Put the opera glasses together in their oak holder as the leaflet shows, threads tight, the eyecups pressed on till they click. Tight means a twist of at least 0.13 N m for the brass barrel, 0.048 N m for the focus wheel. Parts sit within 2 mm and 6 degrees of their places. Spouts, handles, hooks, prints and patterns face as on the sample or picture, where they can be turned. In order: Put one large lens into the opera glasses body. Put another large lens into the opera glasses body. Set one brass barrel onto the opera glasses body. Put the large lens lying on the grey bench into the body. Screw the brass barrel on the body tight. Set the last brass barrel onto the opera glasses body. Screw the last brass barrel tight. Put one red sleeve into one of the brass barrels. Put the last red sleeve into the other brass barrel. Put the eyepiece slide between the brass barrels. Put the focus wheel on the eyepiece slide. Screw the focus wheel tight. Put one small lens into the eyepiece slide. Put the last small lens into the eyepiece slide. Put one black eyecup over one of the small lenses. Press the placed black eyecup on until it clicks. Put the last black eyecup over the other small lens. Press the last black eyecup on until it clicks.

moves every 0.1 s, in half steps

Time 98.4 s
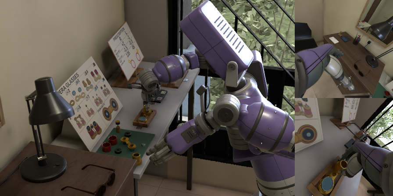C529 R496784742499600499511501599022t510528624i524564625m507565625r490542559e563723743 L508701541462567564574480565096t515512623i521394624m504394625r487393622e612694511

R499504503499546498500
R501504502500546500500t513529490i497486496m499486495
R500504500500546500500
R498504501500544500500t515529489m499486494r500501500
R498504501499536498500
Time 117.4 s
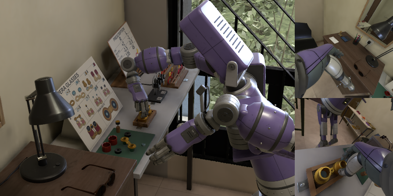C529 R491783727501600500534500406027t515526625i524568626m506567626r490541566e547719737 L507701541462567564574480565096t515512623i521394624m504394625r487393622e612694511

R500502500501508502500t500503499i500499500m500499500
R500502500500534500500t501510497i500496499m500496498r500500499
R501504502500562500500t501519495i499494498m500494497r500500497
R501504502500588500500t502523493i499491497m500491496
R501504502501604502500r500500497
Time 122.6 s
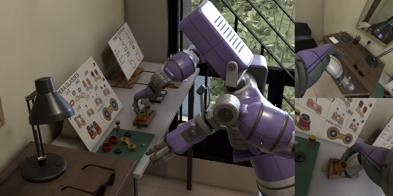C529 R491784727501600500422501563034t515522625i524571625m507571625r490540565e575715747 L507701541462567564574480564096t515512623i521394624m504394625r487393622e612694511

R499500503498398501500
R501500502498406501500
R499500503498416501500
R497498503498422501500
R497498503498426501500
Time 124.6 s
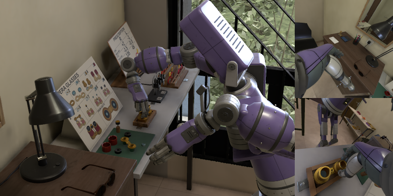C529 R491783728500600500535499406034t515523625i523571625m507571625r490540566e547718737 L507701541462567564574480565096t515512623i521394624m504394625r487393622e612694511

R502500499503502501500t500506500i500495500
R502500499503504501500t500505500i500495500m500495500
R503502501500506500500t500500499i500499500m500495500
R501504502500528500500t501507498i500497499m500498499
R501506502500556500500t502514496i499494498m499496498r500501498
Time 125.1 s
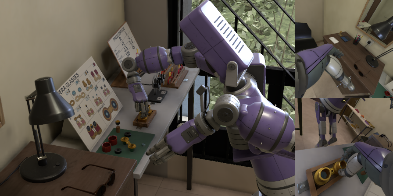C529 R491784727500600501527501404026t514525624i524566626m507566626r490540566e549718738 L507701541462567564574480565096t515512623i521394624m504394625r487393622e612694511

R501506502500584500500t502521495i499491498m499493497r500500497
R501504502500602500500t503520495i499491498m499492497
R500504500500610500500r500500497
R500506500501612502500m500492497r500500497
R500506500501612502500i498491497
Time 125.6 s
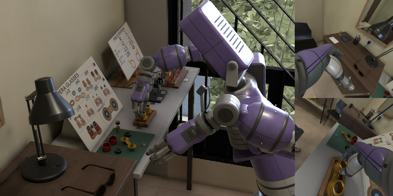C529 R491784728501600501446502416023t514528624i524566625m506566625r490541561e571717746 L508701541462567564574480564096t515512623i521394624m504394625r487393622e612694511

R503506501501612502500r500501497
R500504500499598503500
R500504500499572503500
R500506500499554503500r500501497
R500506500500546500500
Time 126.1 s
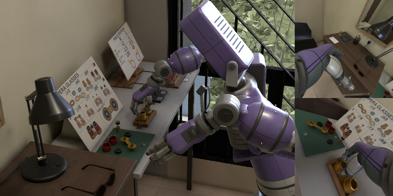C529 R491784727500600500403500476023t512528624i524565625m506566625r490542558e585717747 L508701541462567564574480564096t515512623i521394624m504394625r487393622e612694511

R500506500500546500500
R499506503500546500500t508518495r500501499
R499506503500546500500
R499506503502546499500t511518495
R499506503502540499500
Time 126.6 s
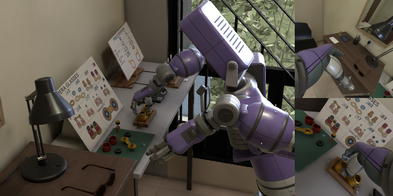C529 R491784727500600500401500515023t510528624i524565625m506567625r490543556e584717747 L508701541462567564574480565096t515512623i521394624m504394625r487393622e612694511

R499506503502530499500
R501500502500488500500t514519495m499490497
R501500502
Rt516519495
hold
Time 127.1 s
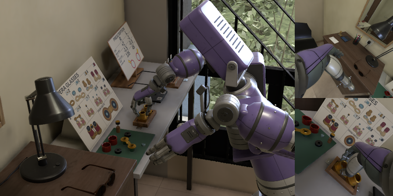C529 R491784727500600500401500515023t510528624i524565625m506567625r490543556e585717747 L507701541462567564574480565096t515512623i521394624m504394625r487393622e612694511

hold
Rt507510498i499496499m500495498
R500500500t499500500i500499500m500499500
R500498500t500499500i500501500m500501500
Rt501498500i500502500m500501500
Rt502498500i500503500m500502500
R500498500500500500500t502498500i500503500m500503500
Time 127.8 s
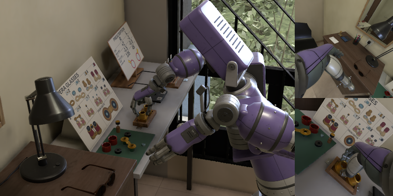C529 R491784727500600500401500516028t510525624i524568625m507569625r490543556e585717747 L507701541462567564574480565096t515512623i521394624m504394625r487393622e612694511

Rt501497500i500503500m500503500
Rt502497500r500498504
R498498501t503497500i499502500r500499505
R500490500t503493500i499507500m500506500r500499505
R499480498t503492500i499509500m500508500r500499506
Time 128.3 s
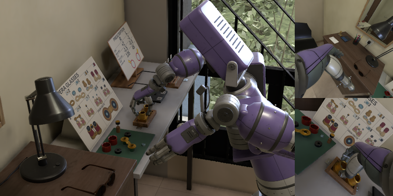C529 R491783727500600500401500515037t513520624i524572625m507573625r490542560e585717747 L507701541462567564574480565096t515512623i521394624m504394625r487393622e612694511

R491466484504496500500i500507500
R479460468511488499500r500499504
R460468441521480497500
R448480421528474498500
R440490409532470498500e391498480
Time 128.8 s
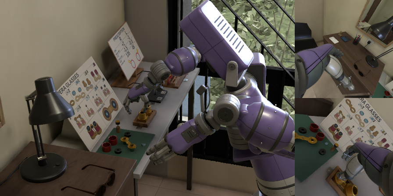C529 R484775717500599513400500503050t515514624i524579625m507580625r490540566e574716746 L507701542462567564574480565096t515512623i521394624m504394625r487393622e612694511

R439496407533468500500e387496471
R439498405535468504500e391498464
R441502406534468506500e396504456
R441504406532468507500e402502450
R442508408530468508500e408504443
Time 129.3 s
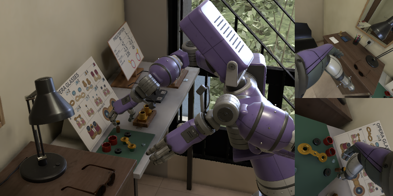C529 R468775694490591540403500475050t515514624i524579625m507580625r490540566e546716736 L507701541462567564574480565096t515512623i521394624m504394625r487393622e612694511

R445508409529468511500e414506438
R446510411530470513500
R454518424526474512500
R463520440520480510500
R478524462512486508500
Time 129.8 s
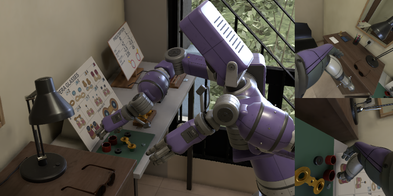C529 R455778674470578556412500453050t515514624i524579625m507580625r490540566e528719721 L507701541462567564574480565096t515512623i521394624m504394625r487393622e612694511

R487520482506492504500
R496514495
hold
hold
R500504500
R500510500
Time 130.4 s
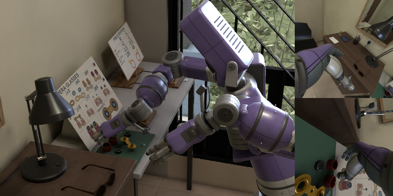C529 R453780672467575557414500450050t515514624i524579625m507580625r490540566e527721719 L507701541462567564574480565096t515512623i521394624m504394625r487393622e612694511

R502522499
R503530501
R502536499e501516497
R500534500498500501500e497510495
R500526500e498510496
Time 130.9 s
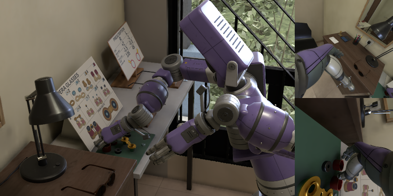C529 R453788672467576556414500450050t515514624i524579625m507580625r490540566e526725718 L507701541462567564574480565096t515512623i521394624m504394625r487393622e612694511

R500516500
R500506500
hold
hold
Rt500506500i500495500m500495500
hold
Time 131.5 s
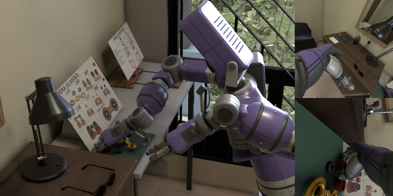C529 R453790672467576556414500450049t515515624i524578625m507579625r490540566e526726718 L507701541462567564574480565096t515512623i521394624m504394625r487393622e612694511

Ri500495500m500495500
Rt500504500i500496500m500495500
Rt500503500i500496500m500495500
Rt500503500i500496500m500495500
Rt500500501i500496500m500495500
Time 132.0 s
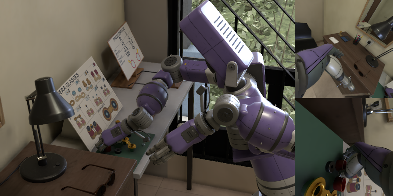C529 R453790672467576556414500450035t515521624i524571625m507571626r490540566e526726718 L507701541462567564574480565096t515512623i521394624m504394625r487393622e612694511

Rt500501500i500501500m500499500
Rt501506499i500499500m500498499
Rt501511497i499497499m499497498r500500497
Rt501512498i499495499m499495498
Rr500500497
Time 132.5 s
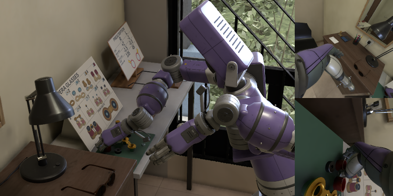C529 R453790672467576556414500450033t515523624i523571625m506570625r490540563e526726718 L507701541462567564574480565096t515512623i521394624m504394625r487393622e612694511

R500494500i500494499m500494498r500500497
R500486500
R502468504r500500497
R506446513
R519432531500502500500t500511498m500494499r500501497
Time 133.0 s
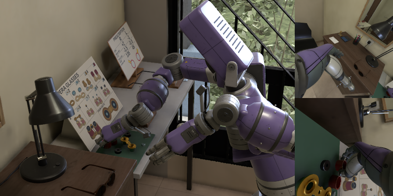C529 R454783673467576556414500450033t515522624i524570625m506570625r490540559e527723720 L507701541462567564574480564096t515512623i521394624m504394625r487393622e612694511

R534430555500504500500e546458552
R549442578500506500500e563460561
R557458595500508500500r500501498e583470570
R563474603501508497500e596480570
R562484601501508497500
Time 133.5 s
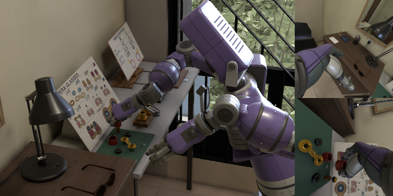C529 R466770693470576558411500454033t515522624i524570625m506570626r490542556e545715736 L507701542462567564574480564096t515512623i521394624m504394625r487393622e612694511

R566490604500508500500
R567496606500508500500
R564498605500508500500
R563500603500508500500
R562506601500508500500
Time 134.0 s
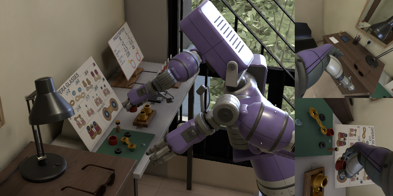C529 R483769719473576559408499460033t515522624i524570625m506570626r490542556e575715747 L507701542462567564574480564096t515512623i521394624m504394625r487393622e612694511

R562510601501508497500
R557516590501508497500
R546524576
R531528554500504500500
R517528527
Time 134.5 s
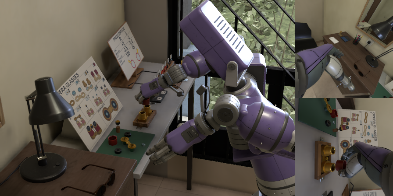C529 R496773740477576561406500465033t515522624i524570625m506570626r490542556e596716747 L507701542462567564574480564096t515512623i521394624m504394625r487393622e612694511

R506520508
R500510500
hold
hold
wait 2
R500502500
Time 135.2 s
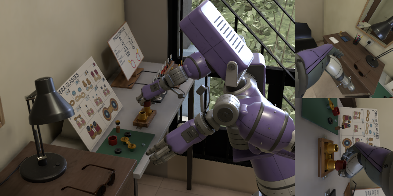C529 R497776741477576561406500465033t515522624i524570625m506570626r490542556e596716747 L507701541462567564574480565096t515512623i521394624m504394625r487393622e612694511

R500506500
R502510499
R502512499
R500512500
R500510500
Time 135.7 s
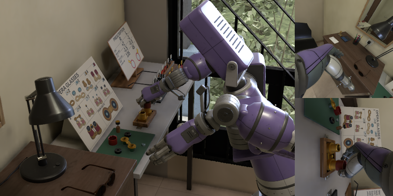C529 R497779741477576561406500465033t515522624i524570625m506570626r490542556e596716747 L507701541462567564574480565096t515512623i521394624m504394625r487393622e612694511

R500510500
R500512500
R500512500
R500510500
R500510500
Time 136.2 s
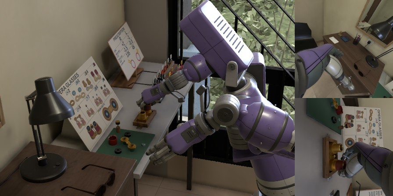C529 R497781741477576561406500465033t515522624i524570625m506570626r490542556e595717747 L507701541462567564574480565096t515512623i521394624m504394625r487393622e612694511

R500512500
R500512500
R500512500
R500510500
R500508500
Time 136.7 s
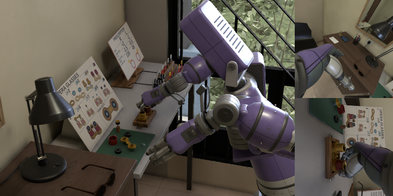C529 R497784741477576561406500465033t515522624i524570625m506570626r490542556e594717747 L507701541462567564574480565096t515512623i521394624m504394625r487393622e612694511

hold
R500502500
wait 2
R500502500500498500500t500506499i499497500m500497499
Rt501500500i501500500m500499500
R500500500500498500500t500499500i500501500m500501500
R500498500500498500500t500499500i500502500m500502500
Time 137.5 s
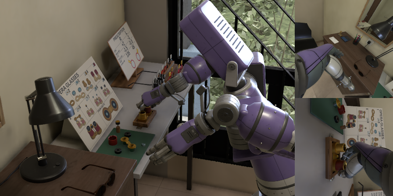C529 R497784741477576561407500464035t515521625i524570625m506570626r490542556e594717747 L507701541462567564574480565096t515512623i521394624m504394625r487393622e612694511

R500488500t500498500i500503500m500503500
R498474496500498500500t500498500i500503500m500503500
R491458484500496500500t500493500i500508500m500508500r500499504
R478450466500490500500i500506500r500498506
R457460436500482500500t501496500r500498508
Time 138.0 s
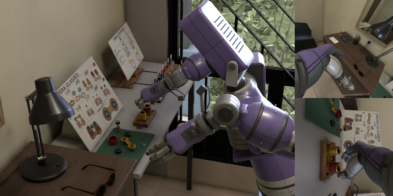C529 R495777738474576560408500461048t514515625i524578625m506578626r490541559e595716747 L508701541462567564574480565096t515512623i521394624m504394625r487393622e612694511

R440476409500476500500
R432490395500474500500i500501500r500500504e403494501
R431496393500474500500
R428496392501472502500
R434504394500472500500
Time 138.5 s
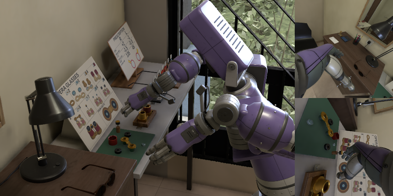C529 R478774713462576553419500441051t515514625i524580625m506580626r490540566e572715746 L507701541462567564574480565096t515512623i521394624m504394625r487393622e612694511

R430506391500470500500
R433510394500472500500e400498465
R441516406498476501500e413500463
R454520429498482501500
R469526453498488501500
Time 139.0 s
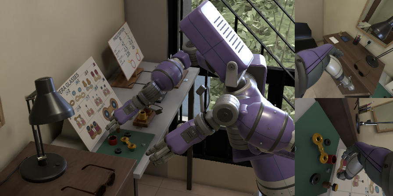C529 R462777688451576543434500425051t515514625i524580625m506580626r490540566e549716738 L507701541462567564574480565096t515512623i521394624m504394625r487393622e612694511

R485524478500494500500
R497518493500496500500
R499506498
hold
hold
R501508502e502512504 Le496512502
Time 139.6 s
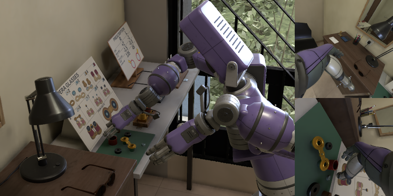C529 R460780684450576541437500423051t515514625i524580625m506580626r490540566e546718736 L507701541462567564574480565096t515512623i521394624m504394625r487393622e612694511

R499518503
R501532502
R498534501
R500540500
R500528500
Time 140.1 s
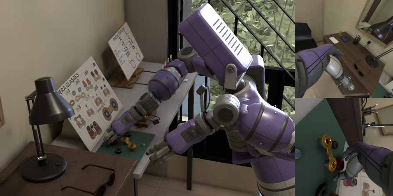C529 R460788685450576541436500423051t515514625i524580625m506580626r490540566e545723736 L507701541462567564574480565096t515512623i521394624m504394625r487393622e611696511

R499512498
hold
R500500500
hold
Rt500503500i500497500m500496500
Rt500505500i500495500m500494500
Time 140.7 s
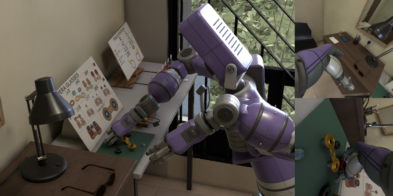C529 R460790685450576541436500423048t515515625i524578625m506578626r490540566e545724736 L507701541462567564574480565096t515512623i521394624m504394625r487393622e611696511

Rt500505500i500495500
Rt500505500i500495500m500494500
Rt500504500i500495500m500494500
Rt500504500i500495500m500494500
Rt499505500i500495500m500494500
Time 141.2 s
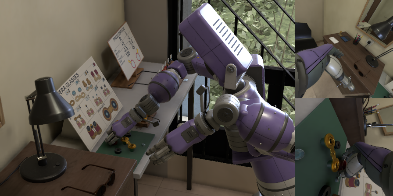C529 R460790685450576541436500423035t515520625i524570625m506570626r490540566e545724736 L507701541462567564574480565096t515512623i521394624m504394625r487393622e611696511

Rt499500500i500495500m500499499
Rt500503499i500499500m500498499
Rt501508498i499498499m500496498r500500499
Rt501513497i499497499m500494498r500500497
Rt501513498i499495499m500493498
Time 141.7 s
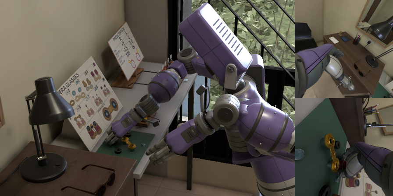C529 R460790685450576541436500423033t515522624i524569625m507569626r490540564e545724736 L507701541462567564574480565096t515512623i521394624m504394625r487393622e611696511

R500498500r500500497
R500488500r500500497
R501472502500502500500
R507446510500504500500r500501497
R517426523498508501500
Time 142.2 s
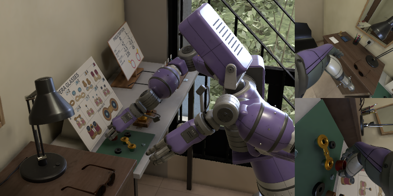C529 R461782686450576542435500424033t515522624i524569625m507569626r490541559e546722737 L507701541462567564574480564096t515512623i521394624m504394625r487393622e611696511

R540426552500516500500r500501497e556460531
R560442578499524498500e579468536
R573460596499528498500
R576480603500532500500r500501499
R577494605502532499500
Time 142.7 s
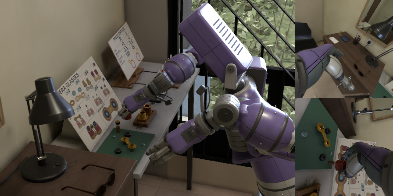C529 R477771708461576552420499440033t515522624i524569625m507569626r490542557e567716745 L507701541462567564574480564096t515512623i521394624m504394625r487393622e611696511

R576502603502532499500
R568510590500528500500
R557518575500524500500
R534524546500514500500
R516526521502508499500
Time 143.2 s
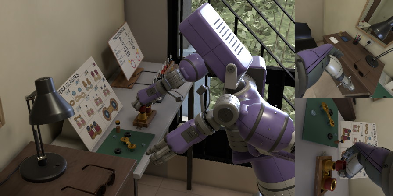C529 R491774726471576558410499456033t515522624i524569625m507569626r490542556e588718748 L508701542462567564574480564096t515512623i521394624m504394625r487393622e611696511

R504518505
R500506500
hold
R500500500
hold
R498502501
R497504499
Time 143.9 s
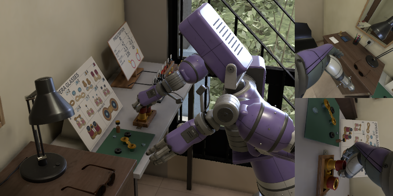C529 R491776727472576559409500458033t515522624i524569625m507569626r490542556e587719748 L507701541462567564574480565096t515512623i521394624m504394625r487393622e611696511

R499508498
R500510500
R500512500
R500512500
R500512500
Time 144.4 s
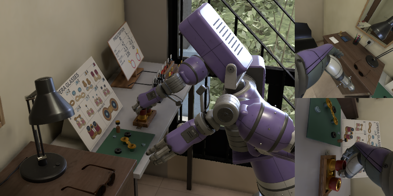C529 R491779726472576559409500458033t515522624i524569625m507569626r490542556e587719748 L507701541462567564574480565096t515512623i521394624m504394625r487393622e611696511

R500510500
R500510500
R500512500
R500512500
R500512500
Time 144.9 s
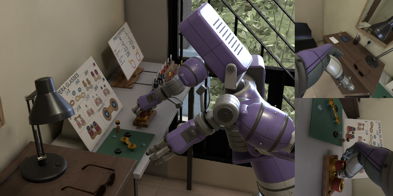C529 R491782726472576559409500458033t515522624i524569625m507569626r490542556e586719748 L507701541462567564574480565096t515512623i521394624m504394625r487393622e611696511

R500510500
R500510500
R500510500
R500512500
hold
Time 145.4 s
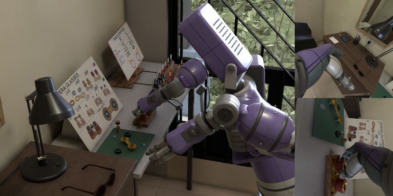C529 R491784727472576559409500458033t515521624i524569625m507569626r490542556e585720747 L507701541462567564574480565096t515512623i521394624m504394625r487393622e611696511

hold
hold
R500502500497498499500t501506499i500497499m500497499
R500500500t501500500i500499500m500499500
R500500500500496500500t500499500i500501500m500501500
R500498500t500499500i500502500m500502500
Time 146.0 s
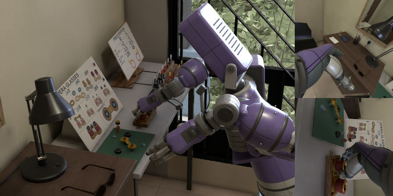C529 R491784726472576558410500456035t515520625i524570626m507570626r490542556e585720747 L507701541462567564574480565096t515512623i521394624m504394625r487393622e611696511

R501488502t500498500i500503500m500503500
R499474498t500497500i500503500m500503500
R494462483494500496500t500496500i500506500m500506500r500499503
R486458460485498491500t500498500r500499505
R474466430472496487500i500503500r500499505e453486499
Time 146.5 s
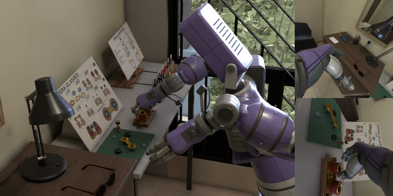C529 R490778723473580554411500455045t515516625i524576625m507576626r490541559e585719748 L508701542462567564574480565096t515512623i521394624m504394625r487393622e611696511

R467482405463496482500r500499506e427484494
R462494394459498479500t500501500e414482491
R461500392459498479500r500499503e408484483
R461502392459496479500r500500502
R462504394459496479500
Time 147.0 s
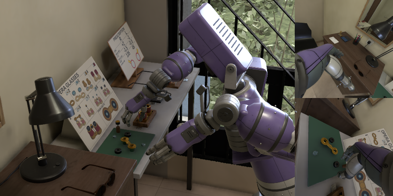C529 R481776695487596523412500452045t515517625i524577625m507577626r490540565e564715744 L507701541462567564574480565096t515512623i521394624m504394625r487393622e611696511

R466508408464496479500
R471510423468498484500
R482512447478498490500
R490514469489500494500
R497510488495500498500
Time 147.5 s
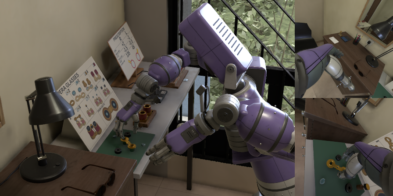C529 R476779677500600500413500451045t515517625i524577625m507577626r490540566e551716739 L507701541462567564574480565096t515512623i521394624m504394625r487393622e611696511

hold
hold
hold
R500502500t500503500i500497500m500496500
R500506500t500505500i500495500m500494500
